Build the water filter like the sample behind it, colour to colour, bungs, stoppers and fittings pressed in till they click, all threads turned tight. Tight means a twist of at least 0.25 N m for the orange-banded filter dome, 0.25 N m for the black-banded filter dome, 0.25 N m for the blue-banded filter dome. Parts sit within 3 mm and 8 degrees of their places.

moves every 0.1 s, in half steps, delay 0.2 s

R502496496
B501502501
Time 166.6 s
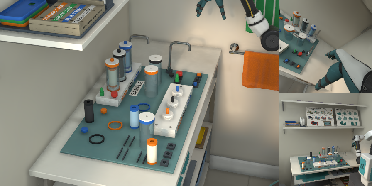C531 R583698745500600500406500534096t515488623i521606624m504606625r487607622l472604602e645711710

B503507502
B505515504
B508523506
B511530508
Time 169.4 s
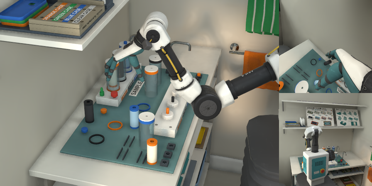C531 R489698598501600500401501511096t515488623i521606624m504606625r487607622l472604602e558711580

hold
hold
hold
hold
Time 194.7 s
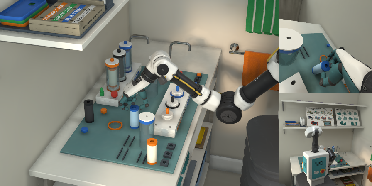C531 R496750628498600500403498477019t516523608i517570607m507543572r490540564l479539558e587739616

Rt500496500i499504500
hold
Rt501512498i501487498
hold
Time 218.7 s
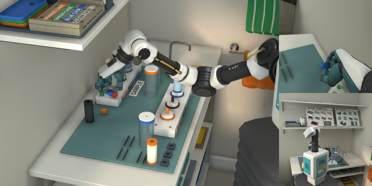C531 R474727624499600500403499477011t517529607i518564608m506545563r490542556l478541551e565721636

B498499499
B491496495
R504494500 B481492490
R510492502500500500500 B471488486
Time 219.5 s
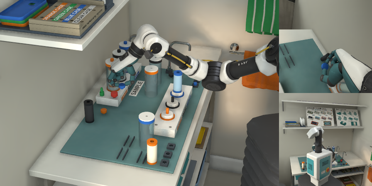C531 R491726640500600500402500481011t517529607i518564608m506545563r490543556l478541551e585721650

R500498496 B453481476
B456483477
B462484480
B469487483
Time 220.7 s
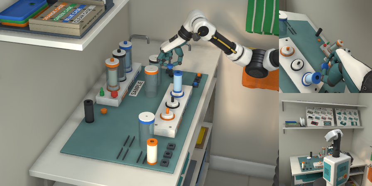C531 R532727675500600500400500493011t517529607i518564608m506545563r490543556l478541551e624721672

hold
hold
hold
hold
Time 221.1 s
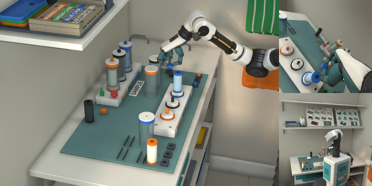C531 R533727675499600500400499493011t517529607i518564608m506545563r490543556l478541551e624721672

hold
R520500500
R537504501
R546506501
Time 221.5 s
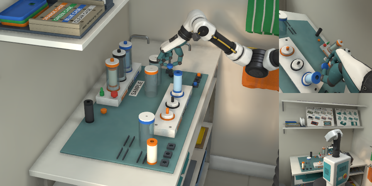C531 R533727675500600500400500493011t517529607i518564608m506545563r490543556l478541551e625721673

R544506500499500502500
R528504497
hold
hold
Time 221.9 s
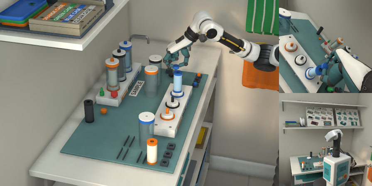C531 R541729676499600500400499493011t517529607i518564608m506545563r490543556l478541551e637717683

hold
hold
hold
R503500497
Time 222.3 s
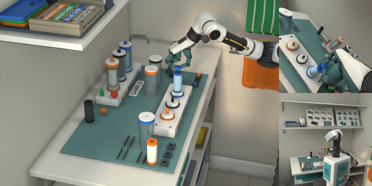C531 R541729675499600500400499493011t517529607i518564608m506545563r490543556l478541551e637717683

R503504497
R503508499
R503508499
R501508498
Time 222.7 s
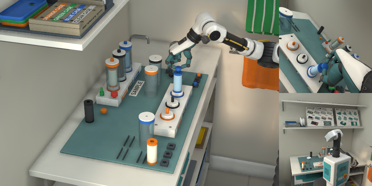C531 R542730675499600500400499493011t517529607i518564608m506545563r490543556l478541551e638718683

R502508496
hold
hold
R501502498
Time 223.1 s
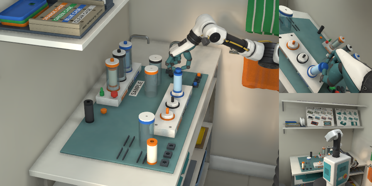C531 R542732675499600500400499493011t517529606i518564608m506545563r490543556l478541551e639718683

hold
hold
R501504498t502515494i503485493m500500501r500500501l500500501
R501508498t503526486i505476485m500500502
R501512498t505533479i507471478m500500501
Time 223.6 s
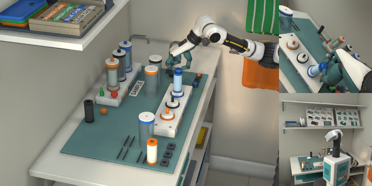C531 R542732676498600500400498493011t517529606i518564607m506545563r490543556l478541551e639718683

R502516496
R502520496m500500499r500500499l500500499
R501522498i507470477
R501524498i507469478r500501499
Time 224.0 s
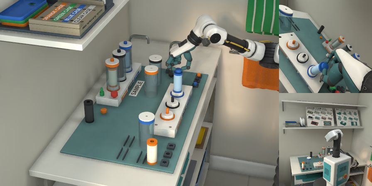C531 R542732676498600500400498493010t517530606i518565607m506545564r490543557l478541552e639718683

R501528498
R501528498
R501528498
R501532498
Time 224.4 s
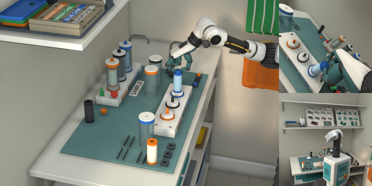C531 R542734676497600500400497493009t517532604i518568607m506545563r490543556l478541551e640719683

R501536498t505529483i507467479m500501499
R501538498
R501542498
R495500498500500496500
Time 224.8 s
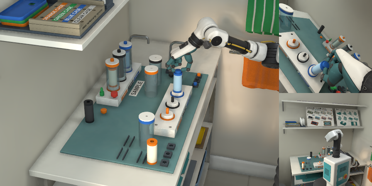C531 R543734676496600501400496493010t517533602i517569605m506545563r490543556l478541551e641719683

Rt505528486i507466482
hold
Rt505526484i508464477
hold
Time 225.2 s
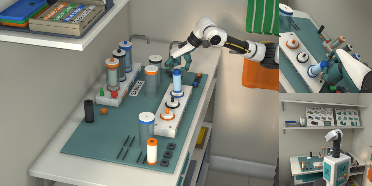C531 R541734676497600500400497493008t517535603i517571607m506546563r490543556l478541551e640719683

hold
R501502498500500496500t503515492i504477490
R501498498t500502499i500497499
R501496498499500497500t500498500i500502500
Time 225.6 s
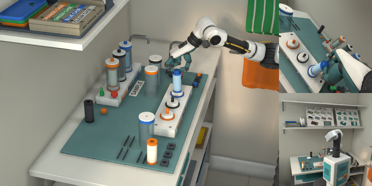C531 R542734676498600500400498493008t516535604i517570607m506546563r490543556l478541551e640719682

R502494496t500498500i500506500
R501482498t499496500i499506500
R502470505
R503476532i500499500
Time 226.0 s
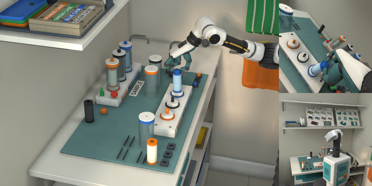C531 R542733676499600500400499493013t516531605i517574607m506546563r490543556l478541551e639718683

R506496560t500494502m500499505r500500503l501498502
R507528582499500502500t500493502m500498507r500498506l501498506
R507552591t501493501m500498507r500499504l500500504
R506566595m500499507r500498505l500500503
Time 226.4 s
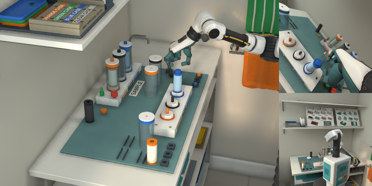C531 R542732686499600500400499493018t516525606i517573607m506544567r490543559l478540553e643710689

R507566593501500503500t501497500r500498503l500500502
R505568586r500498503
R507564578i500501500m500500502r500500502
R504548554r500500502l500500502
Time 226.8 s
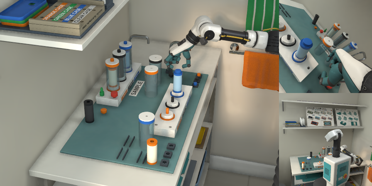C531 R544746705498600499400498493022t516521606i517573607m506543573r490540564l478540557e647708691

R504532535
R502512514
R503502503l501500501
hold
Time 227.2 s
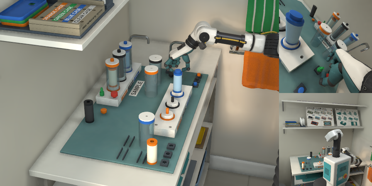C531 R544754714498600499400498493023t517520606i517574607m506543574r490540566l478539559e645711689

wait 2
R501504498499502502500t500503500i500497500
R501516498t501514496i502487495m500500498r500500498l500500498
R501532498t500505499i500495499m500500499r499500500l500499500
R501542498t501517494i502486494m500500497r500500498l500500498
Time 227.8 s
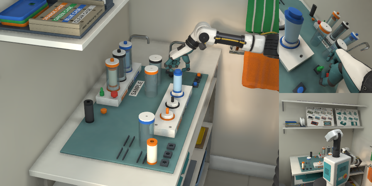C531 R544755714497600499400497494021t517522606i517572607m506543574r490540566l479539559e645711689

R502538496t500498501i500499502m500500501r500500501l500500501
R503526497t500494502i499505503
R503512497
Rt500492503i499506502
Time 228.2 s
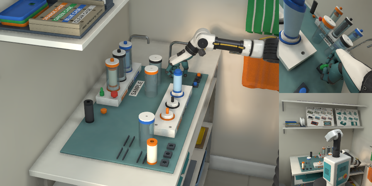C531 R544763714497600499400497494004t517533603i518561604m506543573r490540565l479539558e644715686

Rt500497502
hold
hold
hold
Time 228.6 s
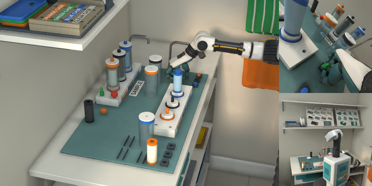C531 R544764714497600499400497494017t517524607i517569608m506543574r490540566l479539559e644716686

Rt500506499i500494500
Rt500508500i500497500
Rt500504499i500497499m500500499r500500499l500500499
Rt500507500i500495500m500501500r500500501l500500501
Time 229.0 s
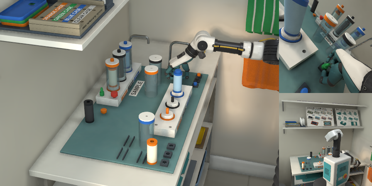C531 R544764714497600499400497494014t517526607i517567608m506543574r490540566l479539559e644716686

Rt500506500
Ri500496500m500500501r500500501l500500501
Rt500497499i500499499
Rt501499497i501496497m500500498r500500498l501500498
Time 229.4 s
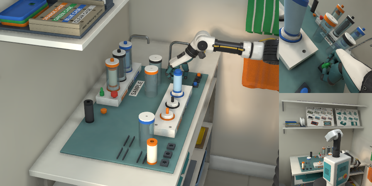C531 R544764714497600499400497494006t517532607i518564608m506544574r490540566l478539560e644716686

Rt501502496i501494496m500500497r500500497l501500497
Rt501505497m500500497
Rt501506498i501494499m500500497r500500497l501500497
R503490499t500506498m500500497r500500497
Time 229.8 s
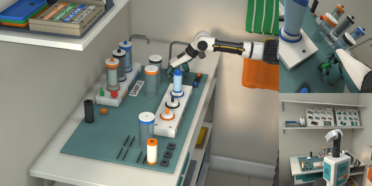C531 R544764714497600499400497494007t518531605i518562606m506544572r490540564l479539558e644716686

R501486498m500500497l501500498
R501478498i501493497m500500497r500500497l500500498
R502474496m500500497l500500498
R501468492
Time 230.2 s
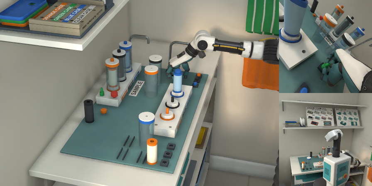C531 R544763714497600499400497494006t518531606i518562608m506544568r490540561l480539555e644715686

R499464482m500500497r500501497l500501498
R492448464500498500500
R488432444
R483418426500496500500m500501498r499501499l500501499
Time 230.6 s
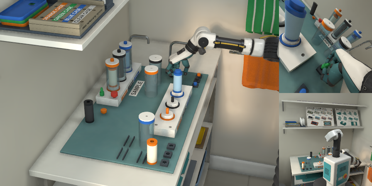C531 R543757712497600499400497494006t518531606i518562608m506544565r491540558l479540553e645713688

R481414419500496500500
R480414417500496500500
R480414417500496500500r500501499l500501499
R478416416498494499500
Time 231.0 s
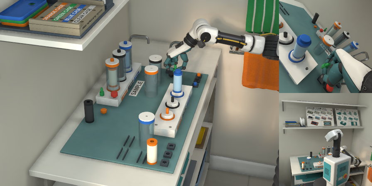C531 R540744700497600500400497492007t518531606i518562608m506544563r490541557l479541552e643712688

R477422413
R475450403498494499500r500502499
R475482395500494500500
R473514389500494500500
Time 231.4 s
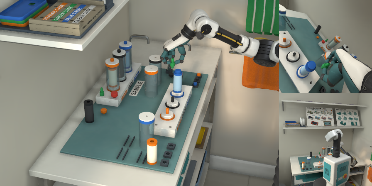C531 R535727681497600499401497488007t518531606i518562608m506545563r490542556l478542551e629718678

R473534394500494500500
R473544394500494500500
R475546395500494500500
R474546396500494500500
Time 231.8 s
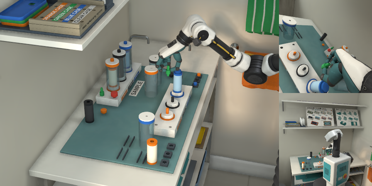C531 R530729663497600498401497485007t518531606i518562608m506545563r490543555l478542551e620727663

R474546396
R474546396500496500500
R474548396499494502500
R475550403499494502500
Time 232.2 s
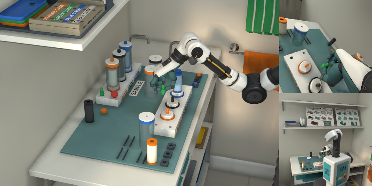C531 R523740640498600498402497481007t518531606i518562608m506545563r490543555l478542551e613736635

R480548417500496500500
R486540439
R493528462500498500500
R498512484
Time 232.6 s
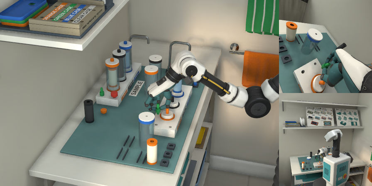C531 R518751621498600497403497477007t518531606i518562608m506545563r490543555l478542551e613738619

R501502494
hold
hold
hold
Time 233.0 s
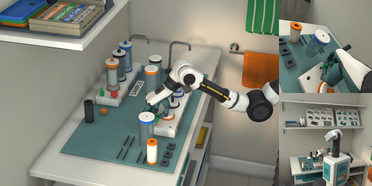C531 R517754618498600497403497477007t518531606i518562608m506545563r490543555l478542551e613738617

R503498499499500502500
R501500498498500504500
R503504499
R502506496497500501500
R502508496
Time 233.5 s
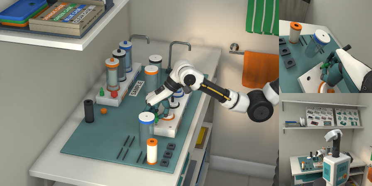C531 R517755618496600497403496477007t518531606i518562608m506545563r490543555l478542551e614739618

R501508498
R503508499
R503504499
R503502499
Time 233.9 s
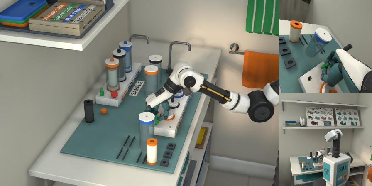C531 R517757618496600495403495477007t518531606i518562608m506545563r490543555l478542551e615739618

hold
hold
hold
R502498496t501514493i503486492m500500502r500499502l501499501
R502502496t503524485i505477484
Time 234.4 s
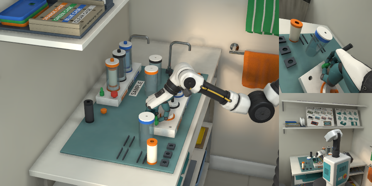C531 R517758618496600495403495477007t518531606i518562608m506545563r490543555l478542551e615739618

R503506497t504531478i507472477m500500501
R503508499r499500500
R503508499t505532477i507471476m500500499r499501499l500501499
R503510499
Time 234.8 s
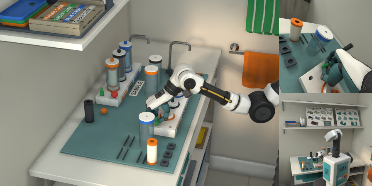C531 R517759618496600495403495477006t517532606i518562608m506545564r490542557l479541552e616740618

R503514499
R503520499r500500499
R504522500
R505526498
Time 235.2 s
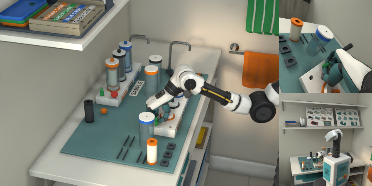C531 R517759618495600495403494477006t517533606i518563607m506545563r490543556l478542551e616740618

R504530500t505529479m500501499
R503534497
R503536499
R503540497
